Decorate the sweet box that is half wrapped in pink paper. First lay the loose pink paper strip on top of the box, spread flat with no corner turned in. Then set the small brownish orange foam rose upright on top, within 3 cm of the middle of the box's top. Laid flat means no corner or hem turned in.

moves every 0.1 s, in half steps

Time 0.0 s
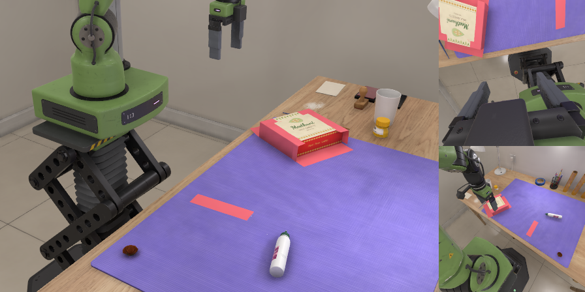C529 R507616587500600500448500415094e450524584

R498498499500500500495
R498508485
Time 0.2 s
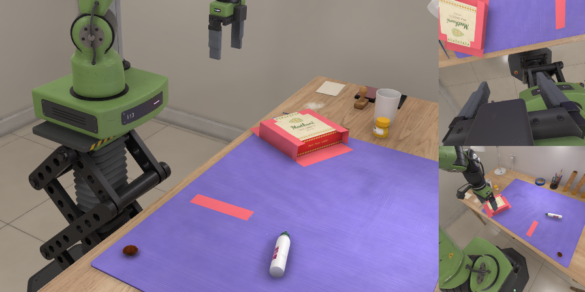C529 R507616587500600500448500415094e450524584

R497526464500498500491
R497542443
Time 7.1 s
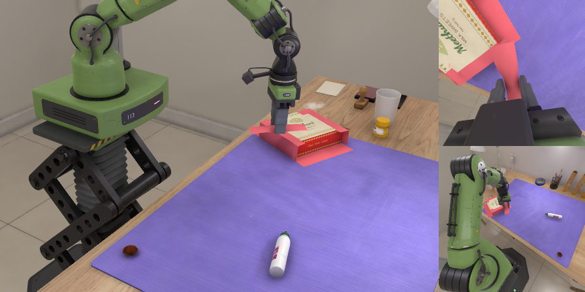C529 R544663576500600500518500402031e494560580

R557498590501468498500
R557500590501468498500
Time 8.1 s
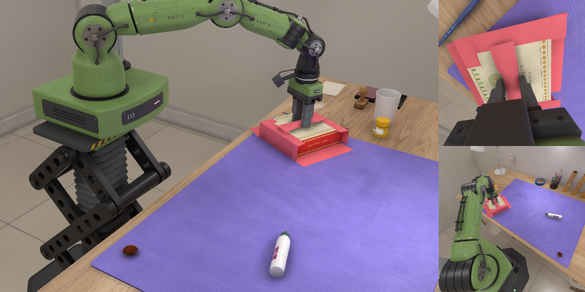C529 R563674606500600500552500415031e504589596

hold
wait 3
R497496497
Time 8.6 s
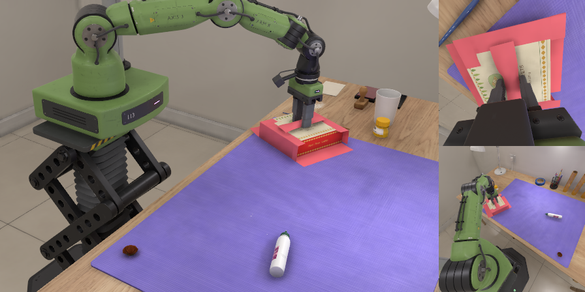C529 R563674606500600500552500415031e504589596

hold
hold
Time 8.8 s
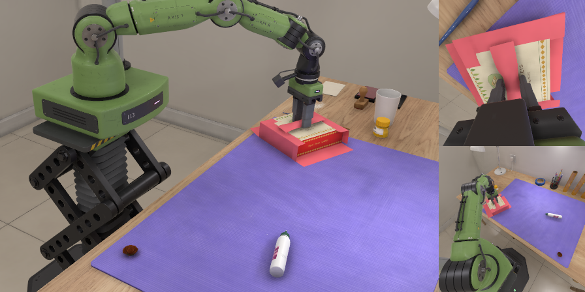C529 R563674605500600500552500415031e504588596

R496496499
hold
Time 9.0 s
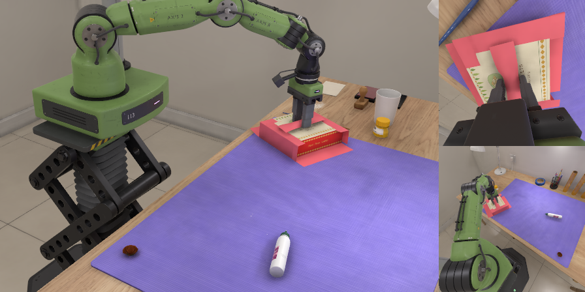C529 R563674605500600500552500415031e504588596

hold
R496498499500500500516
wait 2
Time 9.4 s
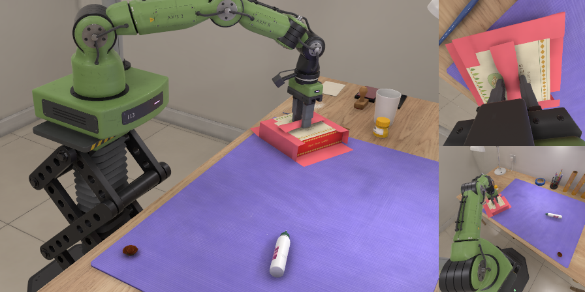C529 R563674605500600500552500415031e504588596

R498496499
hold
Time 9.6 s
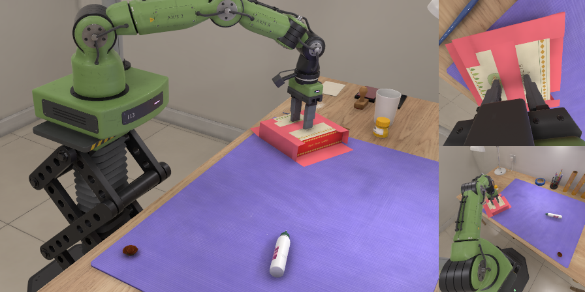C529 R563674605500600500552500415047e504588596

hold
R496486499500500500506
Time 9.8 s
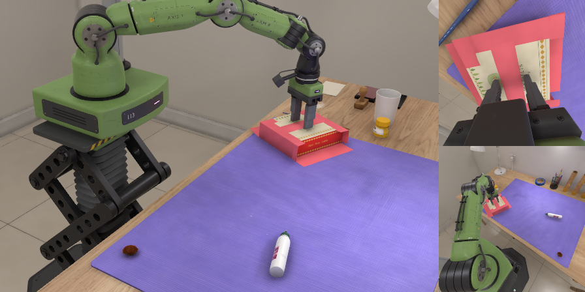C529 R563674605500600500552500415047e504588596

R495466497
R489452489
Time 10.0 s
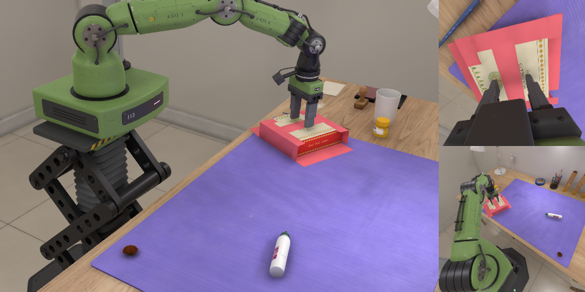C529 R563671605500600500552500415053e503586596

R479450478
R479462478
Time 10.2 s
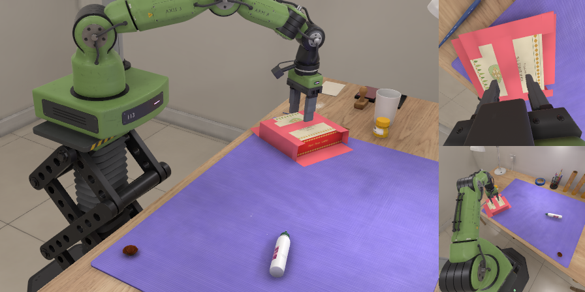C529 R561666603500600500552500415053e502580595

R487482486
R495494497
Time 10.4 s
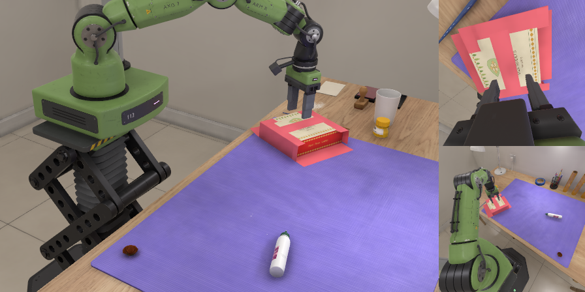C529 R560664601500600500552500415053e501577594

hold
hold
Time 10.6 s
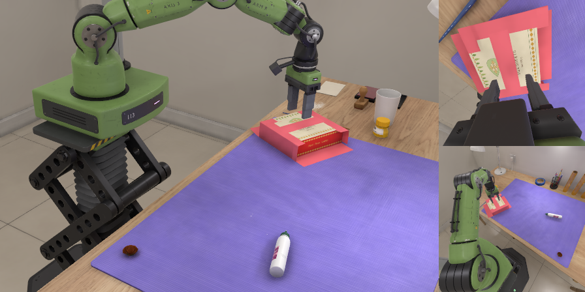C529 R560664601500600500552500415053e501577594

hold
R476498473
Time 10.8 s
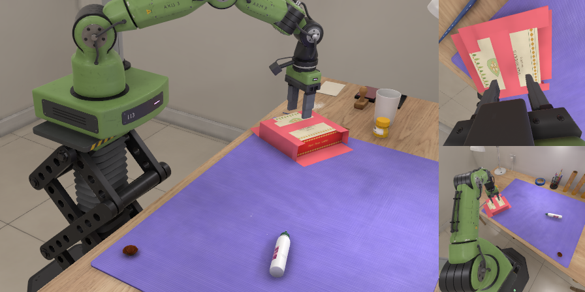C529 R560664601500600500552500415053e501577594

R454498446
R440496428
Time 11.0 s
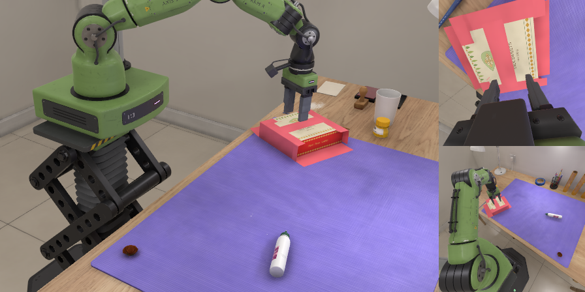C529 R555664596500600500552500415053e499571592

R434496420
R431498417e478454473
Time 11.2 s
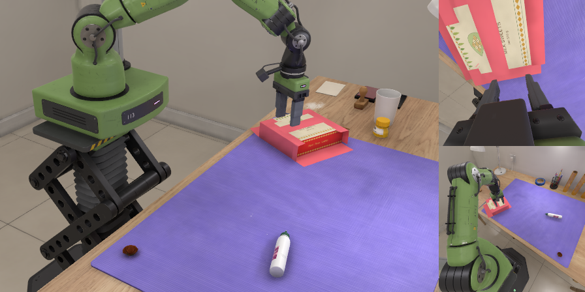C529 R549664587500600500552500415053e497565588

R429498417e480460474
R430498415e481466470
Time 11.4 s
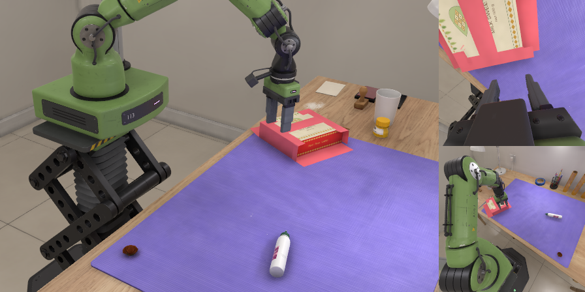C529 R541664578500600500552500415053e495560586

R431498415
R431498415
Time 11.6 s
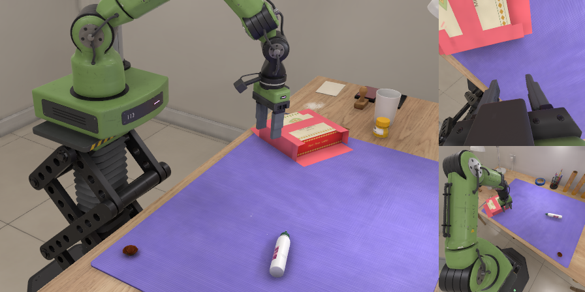C529 R534664569500600500552500415053e493557582

R431498417
R431498417
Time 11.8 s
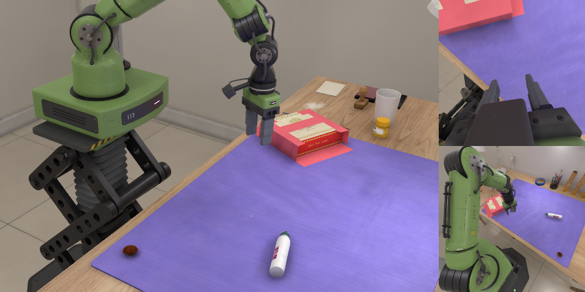C529 R527664560500600500552500415053e491554578

R429498417
R430498415
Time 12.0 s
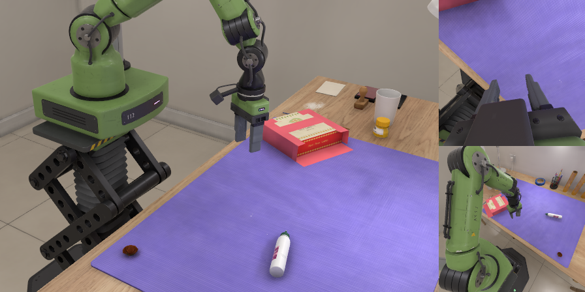C529 R519664551500600500552500415053e489553573

R431500415
R431498417
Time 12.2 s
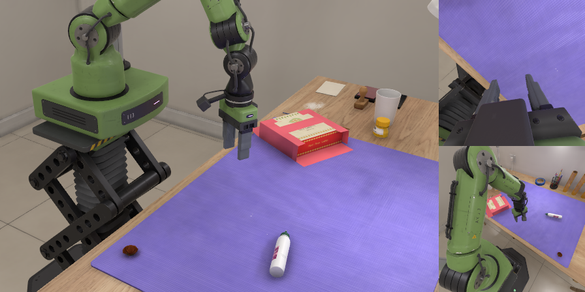C529 R512664542500600500552500415053e487552567

R431498417
R431498415500500500500
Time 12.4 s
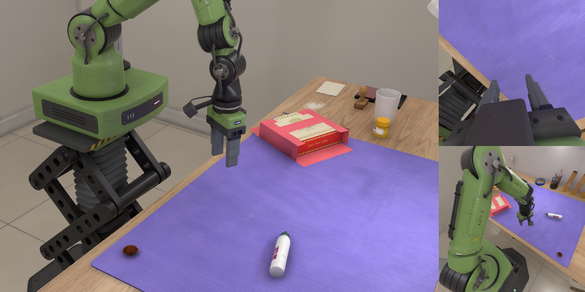C529 R505664533500600500552500415053e485551561

R429500417
R431500417e481510445
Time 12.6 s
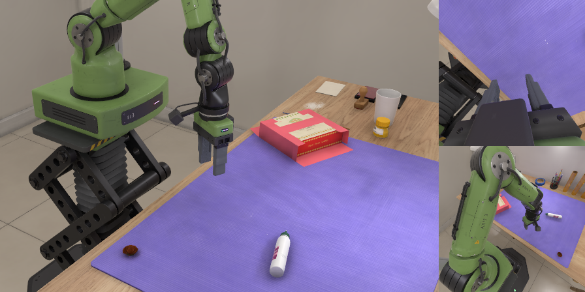C529 R498665524500600500553500415053e483552555

R431498415e481514445
R431498415
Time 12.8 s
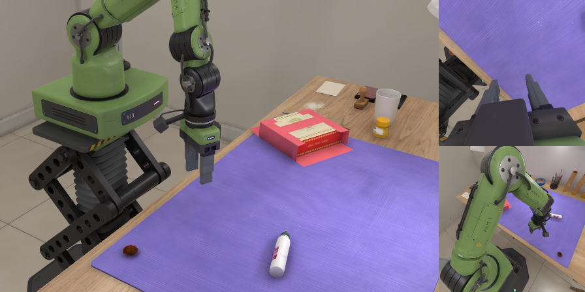C529 R490665514500600500552500415053e481553549

R431500417
R431502417
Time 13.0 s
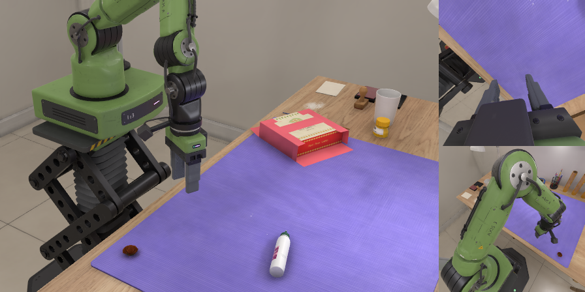C529 R483665505500600500552500415053e478555542

R431504417
R433512418
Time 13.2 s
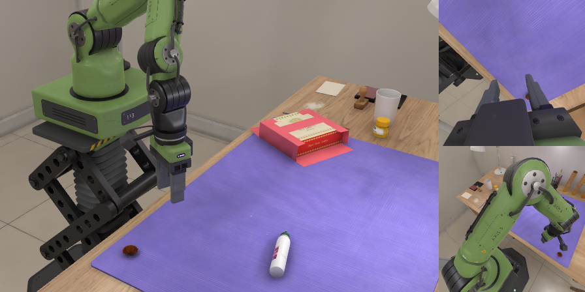C529 R476665496500600500553500415053e474557536

R434524420
R439536428
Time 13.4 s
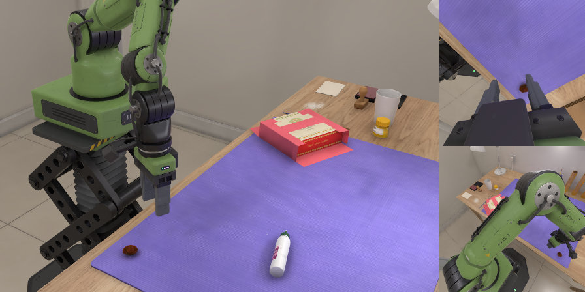C529 R469668487500600500553500415053e470562528

R447544436
R459544452
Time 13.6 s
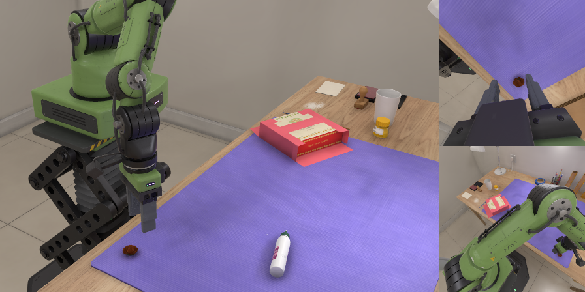C529 R463673480500600500553500415053e466567522

R471538468
R486520484
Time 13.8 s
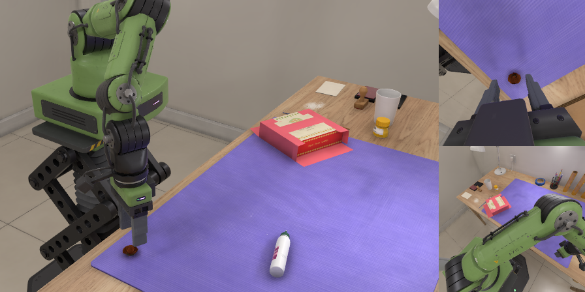C529 R460678476500600500552501415053e463572518

hold
R499498502
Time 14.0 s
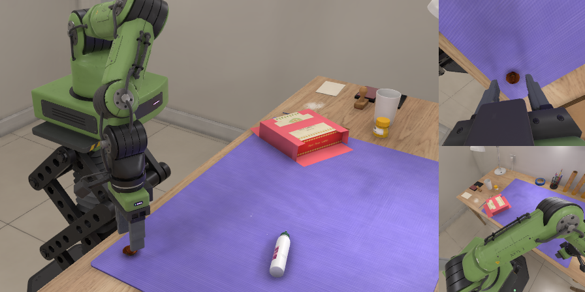C529 R459679475500600500552500415053e463573517

hold
hold
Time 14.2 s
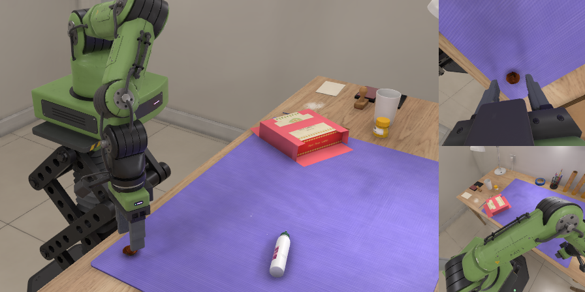C529 R459679475500600500552500415053e463573517

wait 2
R501498502
hold
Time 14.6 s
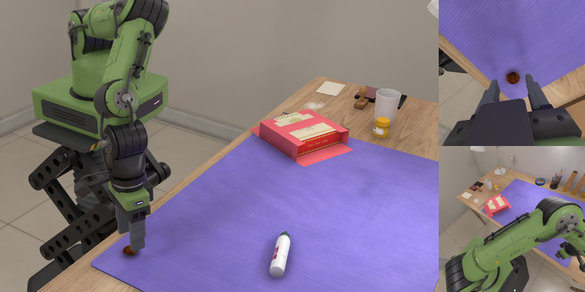C529 R459679475500600500552500415053e463573517

hold
hold
R494514498
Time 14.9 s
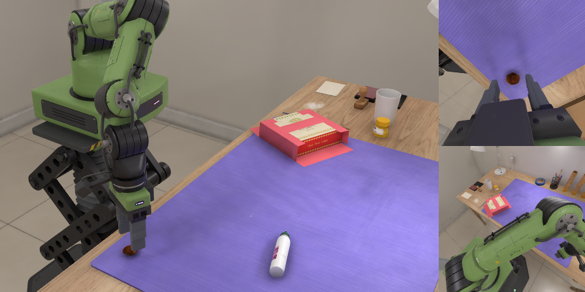C529 R459679476500600500552500415053e463573517

R493530496
R495534497
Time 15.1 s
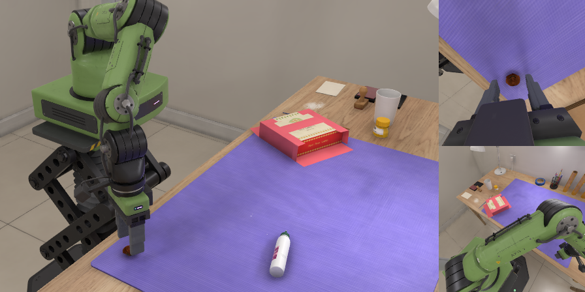C529 R459682475500600500552500415053e463576516

R496526499
R498512501
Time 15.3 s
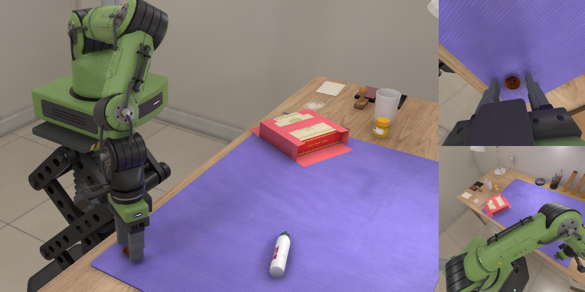C529 R458686475500600500552500415053e463579515

hold
R499498502
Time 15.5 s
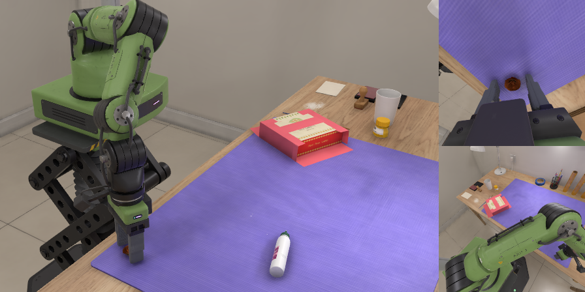C529 R458686475500600500552500415053e463579515

R500498500500500500469
hold
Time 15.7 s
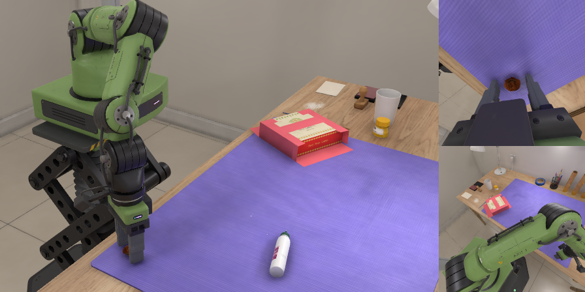C529 R459686475500600500552500415053e463579515

hold
hold
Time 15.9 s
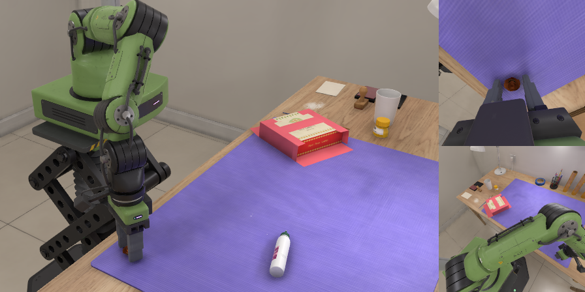C529 R459686475500600500552500415035e463579515

hold
hold
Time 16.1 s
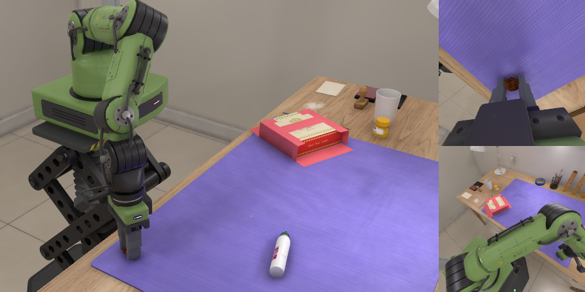C529 R459686475500600500552500415026e463579515

hold
hold
hold
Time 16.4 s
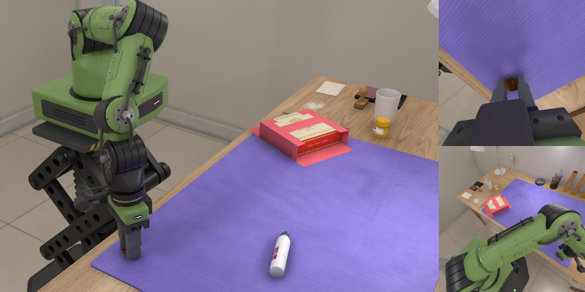C529 R459686475500600500552500415024e463579515

R501472504
R505448512
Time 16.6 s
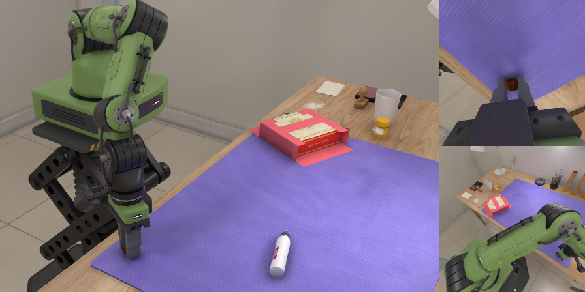C529 R459684475500600500552500415024e463577515

R518442526
R528454536
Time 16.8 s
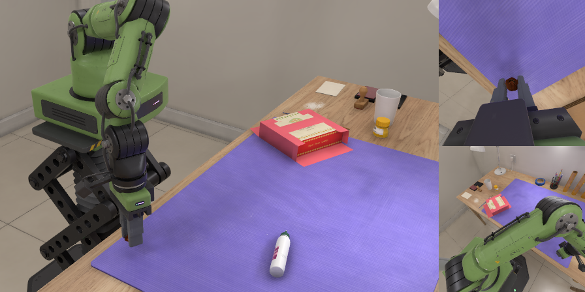C529 R460678477500600500552500415024e464572518

R519474528
R505490512
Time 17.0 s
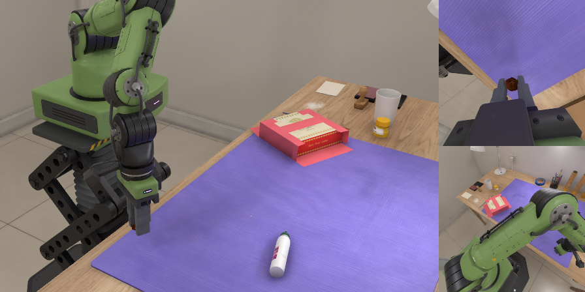C529 R463675481500600500552500415024e466568521

hold
hold
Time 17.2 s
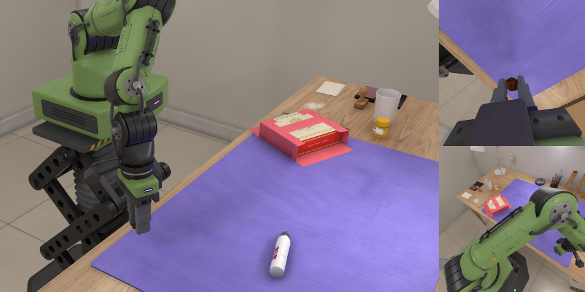C529 R463675481500600500552500415024e466568522

R517488523
R537476547
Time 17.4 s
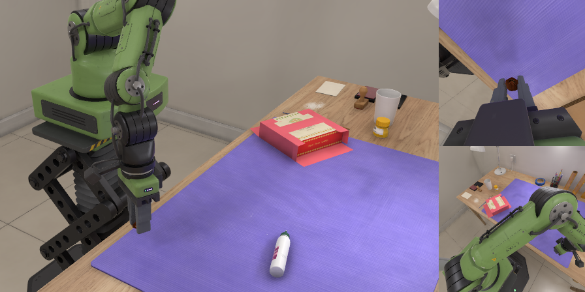C529 R464674482500600500552500415024e467567523

R551468565
R557464573
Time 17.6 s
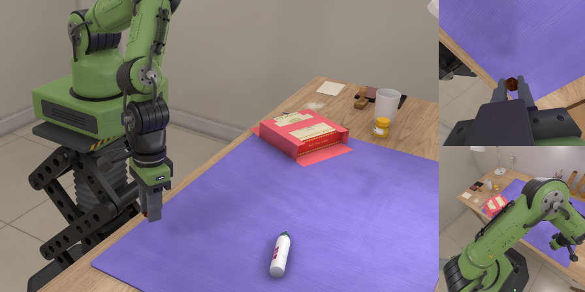C529 R470671489500600500552500415024e471562528

R562466579
R561470581e534466567
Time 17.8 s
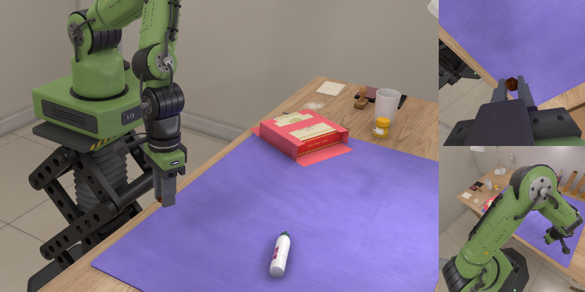C529 R477667497500600500552500415024e474558536

R563476581e531472568
R564480579e526476565
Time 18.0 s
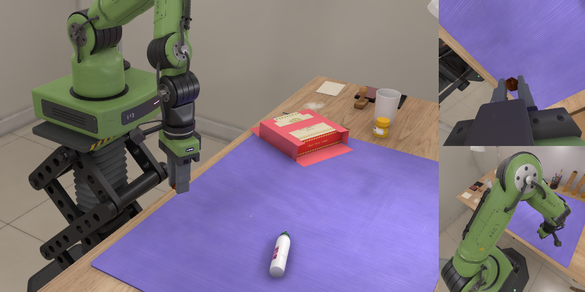C529 R484665506500600500552500415024e478554543

R563486581e525482561
R563490581
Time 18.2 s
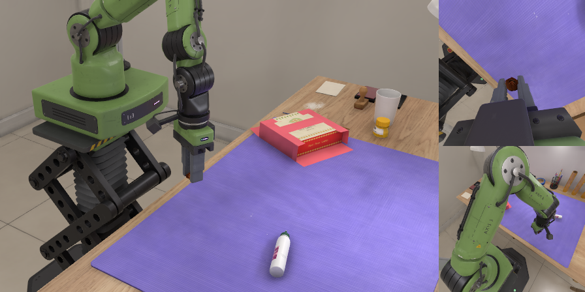C529 R491663515500600500552500415024e480552550

R565496583
R565498582
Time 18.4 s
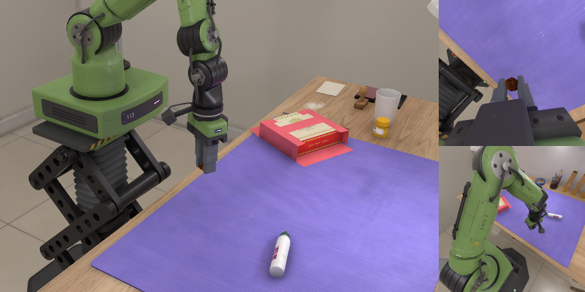C529 R498663524500600500552500415024e483551556

R563498581
R563496581
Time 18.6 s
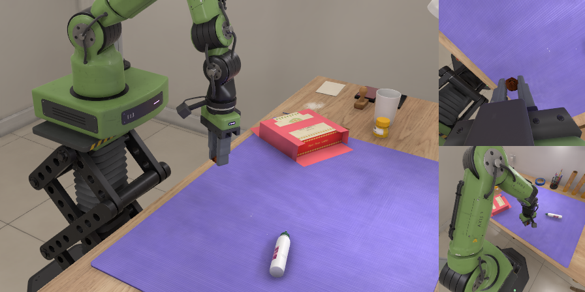C529 R505663533500600500552500415024e485551562

R563496581
R565498583
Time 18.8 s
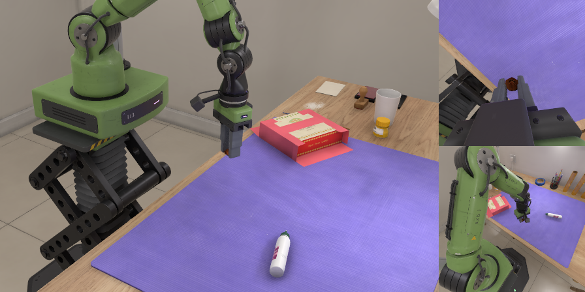C529 R512663542500600500552500415024e486551568

R565500582
R563498581
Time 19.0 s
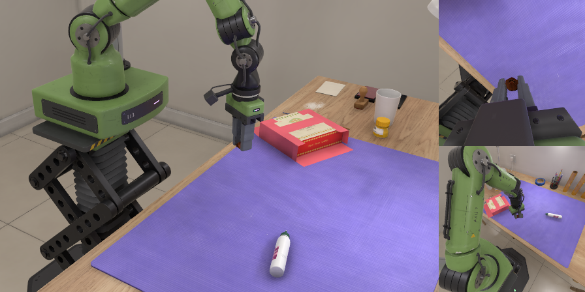C529 R520663551500600500552500415024e488552573

R563496581
R563498581
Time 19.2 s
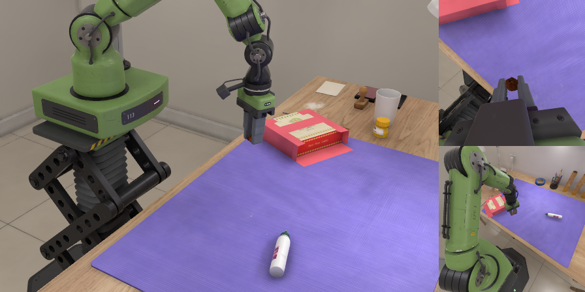C529 R527663560500600500552500415024e490553577

R563498581
R565498582
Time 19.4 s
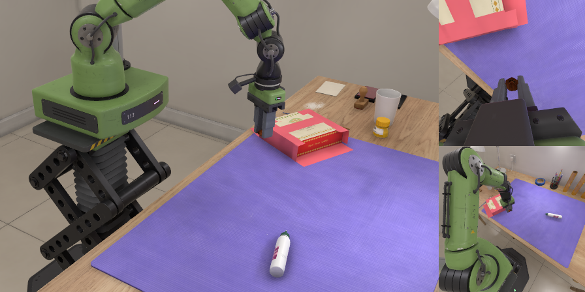C529 R534663569499600500552500415024e492556581

R563498581
R563498581
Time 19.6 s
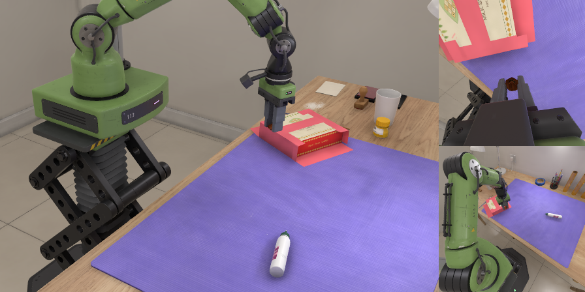C529 R541663578499600500552500415024e494560585

R563498581
R563500581
